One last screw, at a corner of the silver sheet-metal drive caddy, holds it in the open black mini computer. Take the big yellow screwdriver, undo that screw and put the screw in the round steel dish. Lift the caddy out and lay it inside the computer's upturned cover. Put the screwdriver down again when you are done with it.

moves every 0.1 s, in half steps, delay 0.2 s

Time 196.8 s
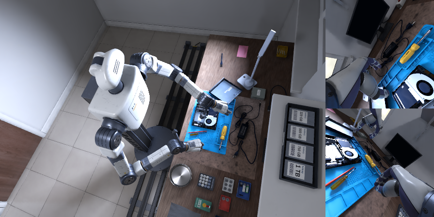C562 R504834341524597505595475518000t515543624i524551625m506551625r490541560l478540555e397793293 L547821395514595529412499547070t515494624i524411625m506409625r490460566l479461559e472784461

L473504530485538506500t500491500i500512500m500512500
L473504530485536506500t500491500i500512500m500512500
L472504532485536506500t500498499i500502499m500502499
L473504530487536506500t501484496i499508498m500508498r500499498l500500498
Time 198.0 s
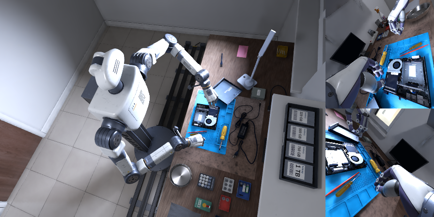C562 R509834354525597508591474531000t515543624i524551625m506551625r490541560l478540555e408794297 L530823413510599489471514595015t516467623i524437625m506437624r490460565l479461559e468752499

R540500608501464496500 L475506525487538506500
R539502604502466498500 L472516518491540505500
R542504606502468498500 L473528507497540504500e510524481
R543518597502476498500 L473542497502540502500e519528473
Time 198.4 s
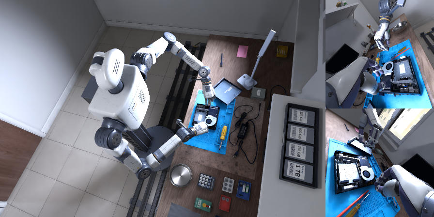C562 R517834376524596515581472552000t515543624i524551625m506551625r490541560l478540555e426792303 L525825418503598479494521598022t515472624i524435625m506435625r490459566l479461559e467754499

R546540589502486498500 L474552489508538499500
R536550564 L476552487510534499500
R518540534 L480542488510526499500
R505528509 L487526494508518499500
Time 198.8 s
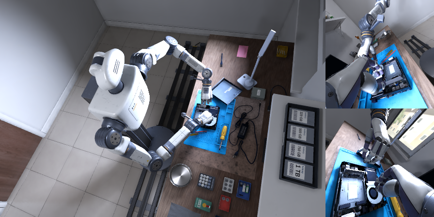C562 R526839395523596519572471563000t515543624i524551625m506551625r490541560l478540555e440789315 L519833417497598481520519596022t515472624i524435625m506435625r490459566l479461559e470760493

R498522498 L493512495
R498520498
R500516500
R500512500t501509496i498494498m500495498 L500500502
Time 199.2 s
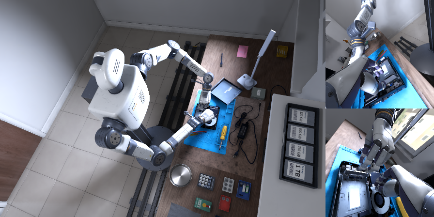C562 R527845397523595519572470563000t515543624i524551625m506551625r490541560l478540555e440788318 L517838416495599486530515594022t515472624i524435625m506435625r490459566l479461559e472762490

Rt503524489i496487495m499488494
Rt506535479i494480491m498482489r500501499l500500499 L502502502
R502510500t506535478i494480490m499483489r500501498l500501498
Rt504526484i496484492m500488492r500501497
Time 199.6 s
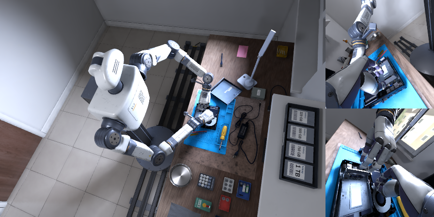C562 R527845397523595520572470563000t515545623i523551625m505550625r490541560l478540555e440788318 L517838416495599486530515594022t515472624i524435625m506435625r490459566l479461559e472762490

Rt505530480i494482490m498485490l501501498 L500502500
R500508500r500501497l500501498e506496497 L502518502
R500510500t505531480i495479489m498485490l500501498e509494495 L502532502
R498512500i494480490 L502534502
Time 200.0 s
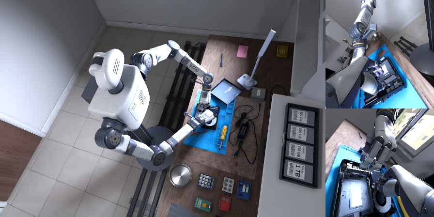C562 R527846397523595519572470563000t515549622i523550625m506549623r490542558l478541552e441788318 L517838416495599486530515594022t515472624i524435625m506435625r490459566l479461559e472763490

Ri494481490 L502526500
Rt505530481 L502520500
Ri494483491m498485491 L502516502
L502514502
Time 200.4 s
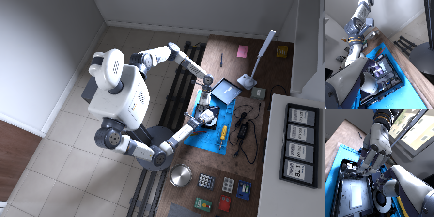C562 R527846397524595520572469563000t515549621i524549625m506549623r490543556l478542551e442788317 L517844416495599486530515594022t515472624i524435625m506435625r490459566l479461559e472766487

L502510500
hold
hold
hold
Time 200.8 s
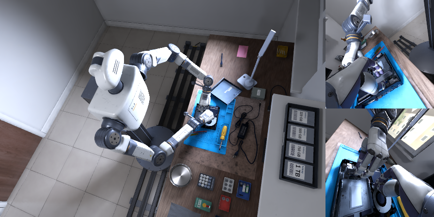C562 R527846397524595520572469563000t515549622i524549625m506549623r490543556l478542551e442788317 L517847416495599486530515594022t515472624i524435625m506435625r490459566l479461559e472767487

hold
hold
L502502504
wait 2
L502500500
hold
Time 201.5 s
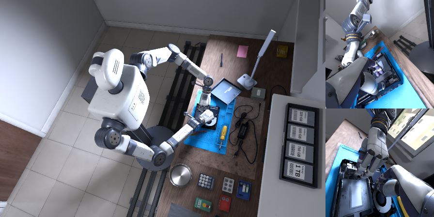C562 R527846397524595520572469563000t515549622i524549625m506549623r490543556l478542551e442788317 L517847416495599486530515594022t515472624i524435625m506435625r490459566l479461559e472767487

hold
Lt500495500i500505500m500505500
hold
Li500505500m500505500
Lt500496500i500505500m500505500
Li500505500m500505500
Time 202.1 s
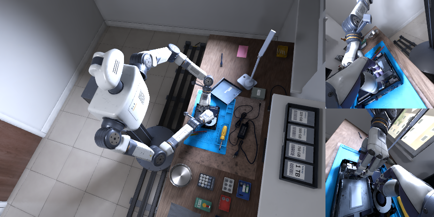C562 R527846397524595520572469563000t515549622i524549625m506549623r490543556l478542551e442788317 L517847416495599486530515594012t515467624i524440625m506440625r490459566l479461559e472767486

Lt500497500i500506500m500505500
Lt500496501i499501500m500506500
Lt500496500m500501499
Lt500495500m500500499
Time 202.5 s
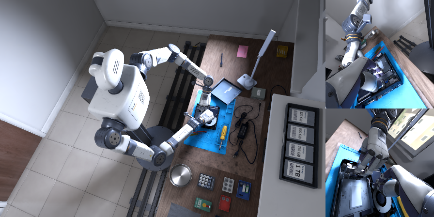C562 R527846397524595520572469563000t515549622i524549625m506549623r490543556l478542551e442788317 L517847416495599486530515594005t515464624i524444626m507444626r490459566l479461559e472767486

Lt500495498i500504499m499504498
Lt502482492i498511496m499512495r500500498l500500498
Lt504468482i496519491m498519490r500500497
Lt507458472i494524487m498524485l501500497
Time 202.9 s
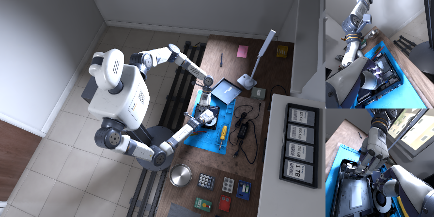C562 R527846397524595520572469563000t515549622i524549625m506549623r490543556l478542551e442788317 L517847416495599486530515594000t515458624i524445626m506445626r490459566l479461559e472767486

Lt507460473r500500497
Li495523488r500500497l501499498
Ll500499498
Lr500500497l500500498
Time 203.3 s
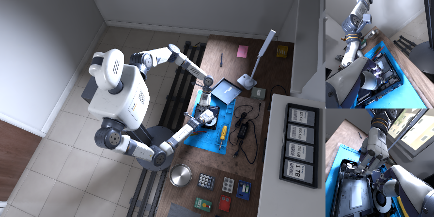C562 R527846397524595520572469563000t515549622i524549625m506549623r490543556l478542551e442788317 L517847416495599486530515594000t516456623i524447625m506447625r490460562l479461556e472767486

Ll500500498
Lm498524485r500499497l500499498
R500514500
R500516500 L502498504
L502496502m498524484r499499498l500499498
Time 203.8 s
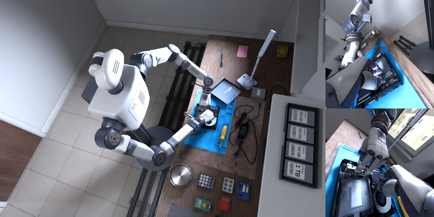C562 R527846397524595520572469563000t515549622i524549625m506549623r490543556l478542551e442788317 L517847416495599486530515594000t516456623i524446625m506447625r491459558l479459553e472767486

hold
L502494502
L502492502
hold
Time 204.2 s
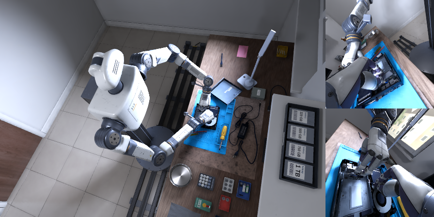C562 R527846397524595520572469563000t515549622i524549625m506548623r490543556l478542551e442788317 L517847416495599486530515594000t515456623i523446625m506447625r490458556l478458551e472767486

L502490504
hold
R498518498
hold
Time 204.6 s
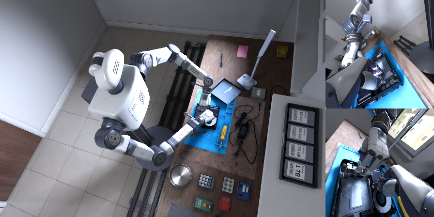C562 R527846397524595520572469563000t515549621i524549625m506549623r490543556l478542551e442788317 L517846416495599486530515594000t515456623i523446625m506447626r490458556l478458551e472766487

hold
hold
R498520496 L500490500
L500488500t506461474m498524483r500499500
Ri494483491 L500486500
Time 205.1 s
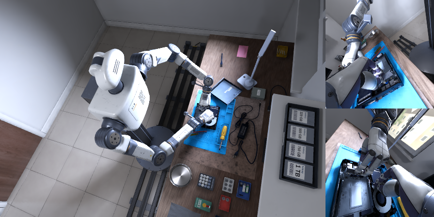C562 R527846398524595520572469563000t515549621i524549625m506549623r490543556l478542551e442788317 L517846416495599486530515594000t515456623i523447625m506447626r490458556l478458551e472766487

L502490502
L502498500
hold
hold
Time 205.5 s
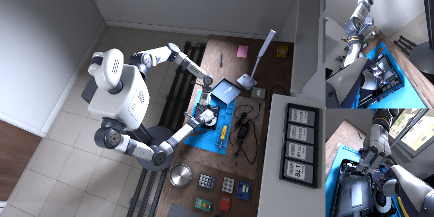C562 R527846398524595520571469563000t515549621i524549625m506549623r490543556l478542551e442788317 L517844416495599486530515594000t515456623i523446625m506447625r490457556l478458551e472765487

hold
hold
R498500496
R497480492
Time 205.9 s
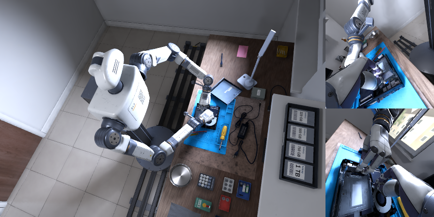C562 R527846398524595520571469563000t515549621i524549625m506549623r490543556l478542551e442788317 L517844416495599486530515594000t515456623i523447625m506447625r490457556l478458551e472765488

R492456471500502502500t505529482
R487440445500504500500t505529483i494484492m498486491 L500498500498500500500
R480450418500504500500t505528483 L498500502490500501500t506462475m498525483
R476464406500506500500t504527484m498486492 L501504504482500504500
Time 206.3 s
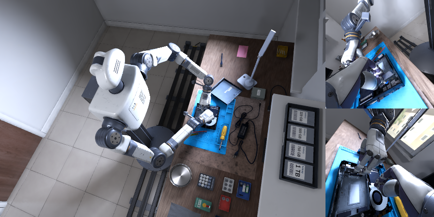C562 R526841394523595519572470562000t515549622i524549625m506549624r490543556l478542551e441788314 L517844416495599486530515594000t515456623i523447625m506447625r490457556l478458551e472766488

R476476402500506502500t503525486i494486493m498487493r500500501l501499501 L503508506479500507500
R476476402500506502500t503524486i494487493 L503508508479500507500
R477476400500506500500t502520490i495489495m499490494r500501500l501500500 L501506508479500507500
R475478400500506500500t501513493i497493497m498494496r500501498l500501498 L501506506479500507500
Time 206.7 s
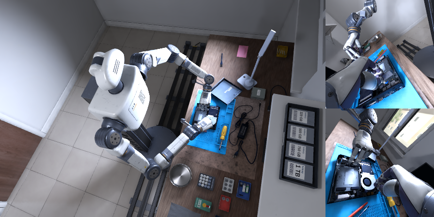C562 R521833373524595518575470559000t516549622i525548625m507549624r490543557l478541552e431787294 L517845417491596473530529591000t515456623i523447625m506447625r490457556l478458551e470768486

R475478400500506500500m500494497 L503506506479500507500
R475478400500504500500t501504497i499496498m502500500r500501498 L502506504479500507500
R475476400500506500500t499495501i499500500m502503502r500501498l500501498 L502504504483500506500
R478476402500506502500t499495501i499501501m501503502r500500501l500500501 L502504504487500506500
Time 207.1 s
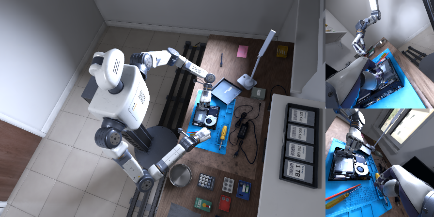C562 R517829356525595517577470556000t515551621i526549625m504547623r490543555l478542550e425784283 L518846417488591461528541587000t515456623i523447625m506447625r490457556l478458551e470771483

R480482422500504502500r500499503l501499503 L501502504488500503500
R487486441500502500500t498496501r500498504l501498504 L500502502490500503500
R492494469500502500500i500498500r500498504l501498503 L500502502490500503500
R498498488m499503502l500499502 L502504502490500503500
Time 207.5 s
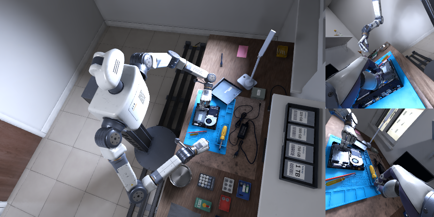C562 R512824337525595516579470553000t516548621i525552626m505548624r490543557l478542552e416775267 L518846417485586451527551582000t515456623i523447625m506447625r490457556l478458551e471774479

Rt499497501i500499500 L502504502490500503500
Rt499497500r500500501l500500501 L502502502490500503500
Rm500504501 L500502502490500503500
L500502502490500503500t506462476i494523487m498525482
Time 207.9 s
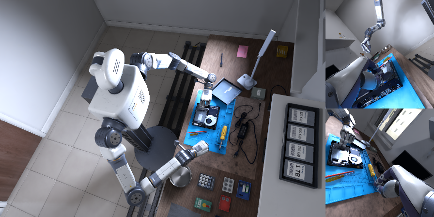C562 R512824336525595516579470553000t516547621i526551626m504548624r490541559l478540554e416774266 L518847418483583446526556579000t515456623i523447625m506447625r490457556l478458551e471776476

Rt499497501m500504502 L500502502490500503500
L500502502490500503500
L500502502490500503500
Ri500501500 L500502502490500503500
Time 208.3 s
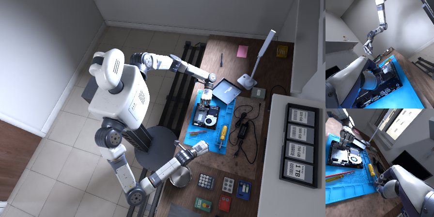C562 R512824336525595516579470553000t516547620i526551626m505548624r490541560l478540554e416774266 L518847418481578441524562575000t515456623i524447625m506447625r490457556l478458551e473777473

L500502502490500503500
L500502502492502503500
L500502502494500503500
Ri500499500
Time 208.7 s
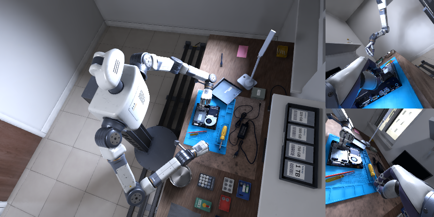C562 R512824336525595516579470553000t516547621i526552626m504549625r490541560l478540554e416774266 L518847418479573435523568570000t515456623i524447625m506447625r490457556l478458551e475779468

hold
hold
L500498500
L500494502
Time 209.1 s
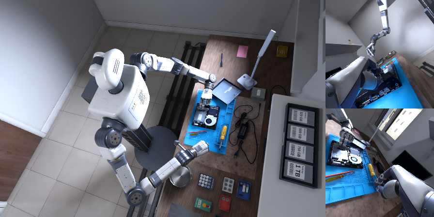C562 R512824336525595516579470553000t515546621i526552626m504550625r490541560l478540554e416774266 L518847418479573434522569569000t515456623i524447625m506447625r490457556l478458551e476779468

L500488502
Ri499499500 L500482500
L500478500
Ri499498500 L500478500
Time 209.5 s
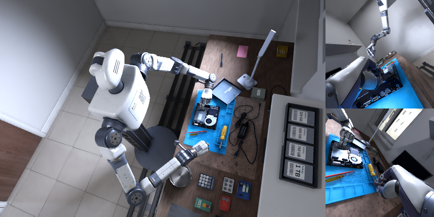C562 R512824336525595516579470553000t515546621i526551626m504551626r490541560l478540554e416774266 L518846418479573435522569569000t515456623i524447625m506447625r490457556l478458551e475779469

Rm500500499 L500480500t506463476i493523487m497526481e495490521
L498480500
L500480500
L500480500
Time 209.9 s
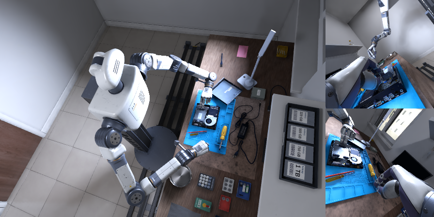C562 R512824336525595516579470553000t515545621i526551626m504551625r490541560l478540554e416774266 L518842418479573435522569569000t515457623i524447625m506447625r490457556l478458551e473777473

L500482500
Rt499499501 L500486500
Rm500499500
hold
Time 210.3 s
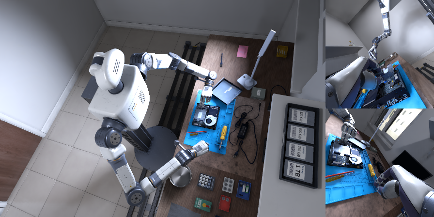C562 R512824336525595516579470553000t515545621i526551626m504551625r490541560l478540554e416774266 L518838418479573435522569569000t516457623i524447625m507447625r490457556l478458551e472776476

Rt499499500
Ri499498500
hold
hold
Rm501499500
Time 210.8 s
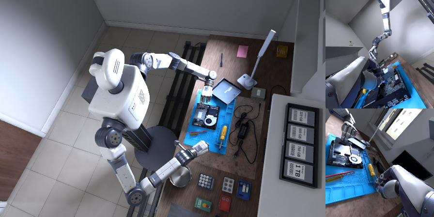C562 R512824336525595516579470553000t515545621i526551626m504551625r490541560l478540554e416774266 L518837418479573435522569569000t516457623i524447625m507447625r490457556l478458551e472775477

L498500500
hold
hold
hold
Ri500501500m499500500
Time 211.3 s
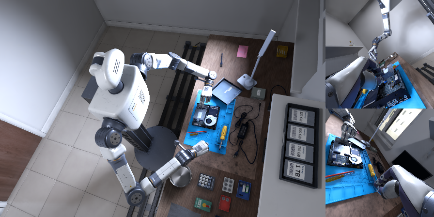C562 R512824336525595516579470553000t514544622i525549625m505550626r490541560l478540554e416774266 L518837418479573435522569569000t516457623i524447625m507447625r490457556l478458551e471776477

Rt499495502i501508502m499498498
Rt499481504i501525504m499490484r500500501l501500501
Rt497460503i497543502m500489465r500500502
Rt498459501i493547497m499496457r499500503l500500502
Rt501463497i492532495r499500503l500500503
Ri495518496m501505486r500500502l500500502
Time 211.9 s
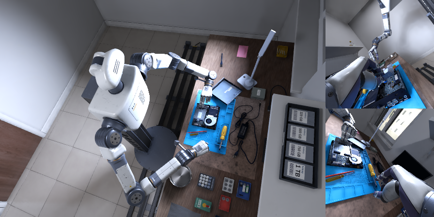C562 R512824336525595516579470553038t512510626i522587629m504539590r490541562l479540556e416774266 L518837418479573435522569569000t516457623i524447625m507447625r490457556l478458551e471776477

Ri497510497m501502495r500500502l500500502
Rt501496499i498506498m501501497
Rr500499501l500499501
Rm501500499r500499501 Lt506463477i493524486m497526480
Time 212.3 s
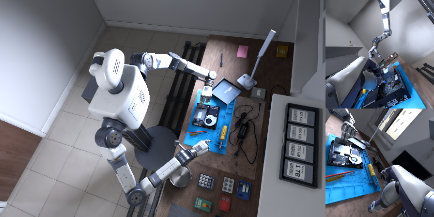C562 R512824336525595516579470553072t514488623i516605624m505544575r490541565l478540559e416774266 L518837418479573435522569569000t516457623i524447625m507447625r490457556l478458551e471776477

hold
Rl501500501
R500500502t500513502i499494502e505494495 L498500498
R499502510498496502500t500517500i499489501e514494498 L493498495500498500500
R501504520497492504500t500516496i499488501 L489498491500494500500
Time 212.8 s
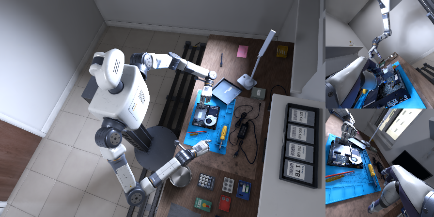C562 R512824336525595516579470553072t515488623i516605624m506544575r490540566l478539559e416774266 L518837418479573435522569569000t516457623i524447625m506447625r490457556l478458551e471776477

R501506536495486507500t500512490i500489496 L482500488500488500500
R502506544493482507500t501512485i500489489 L478502487500484500500
R500506550491480509500t501511487i501487483 L476500485498484500500
R500508550491480509500t501513492i501490487 L474498483498484500500
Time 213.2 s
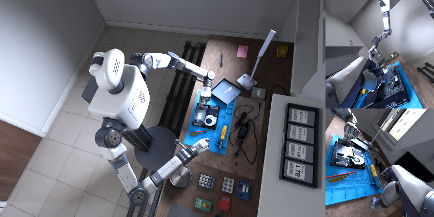C562 R512825339522596515577473557045t515508619i515591625m506544575r490540566l479539560e420774266 L516837417481573434520568570000t516457623i524447625m506447625r490457556l478458551e468776479

R500508550491482509500t502514497i502490493 L474498483500484500500
R502508550491482509500t501511499i501490498 L474498483500484500500
R502506550491480509500t501506500i501488500 L476500483500484500500
R502508550491480509500i500495500 L474500483498482500500e462496519
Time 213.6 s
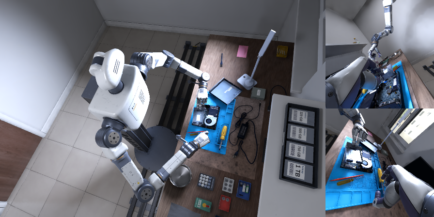C562 R512827350513598511570483570017t517526607i517573608m506544575r490540566l479539560e432773272 L511837413490573432511568572000t516457623i524447625m506447625r490457556l478458551e457776485

R500508550491480509500t501500500i500495500 L474500483498482500500
R500508548493482507500t500498500i500498500 L474500483500484500500
R501506540495486507500t500501500 L473500481500484498500
R500504528495490505500t500500499i501497499 L475498481498484498500
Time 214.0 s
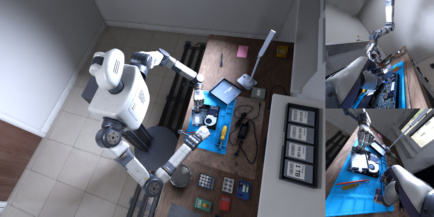C562 R512828360506600507560491580009t518530607i517565608m506544574r490540566l479539560e442772278 L506837409498573431502569573000t516457623i524447625m506447625r490457556l478458551e450775488

R500502514t500505497i501493497m500500497r500500498l500500498 L473500481498484500500
Rt500501499i500498499m500500499r501500500l500500499 L476498485500484500500
R500500500t500500501i500502501m500500501r500500501l500499500 L480500488500488500500
Ri499504502l500500501 L487498492500490500500
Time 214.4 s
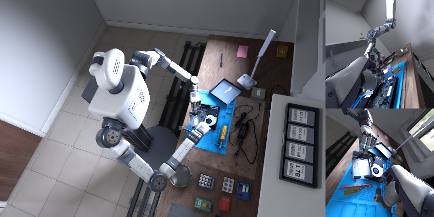C562 R512829365503600504555495583007t518531605i518561607m506544574r490540565l479539559e445772281 L502837406504572431495569572000t516457623i524447625m506447625r490457556l478458551e443775489

L493500495t506464478m497526480
hold
hold
R498504502500508500500
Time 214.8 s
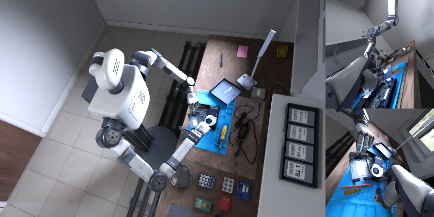C562 R512829365503600504555495583008t518531606i518563608m506544574r490540566l478539560e445772281 L499837404509573432490569572000t516457623i524447625m506447625r490457556l478458551e438775490

R497508504500516502500
R495512509500528502500
R495512509498536502500
R493514511498540502500
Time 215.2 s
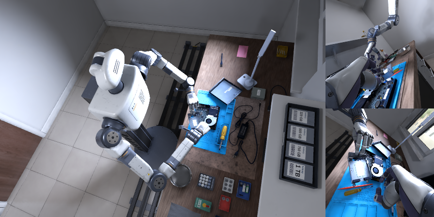C562 R511830366503600504559495580008t518531606i518563608m506544574r490540566l478539560e444773282 L499837404509573432490569572000t516457623i524447625m507447625r490457556l478458551e438775490

R495514511498540502500
R495516511498540500500
R495516511498542500500
R493514511498542502500
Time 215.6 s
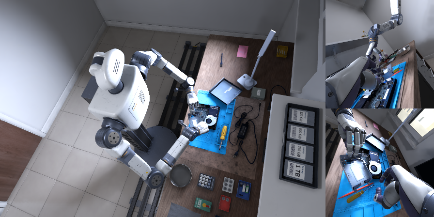C562 R510832368501600503578497563008t518531606i518563608m506544574r490540566l478539560e438780287 L499837404509573432490569572000t516457623i524447625m507447625r490457556l478458551e438775490

R493514511498540502500
R495516511498540502500
R495516511498540502500e482522547
R497512508498534500500
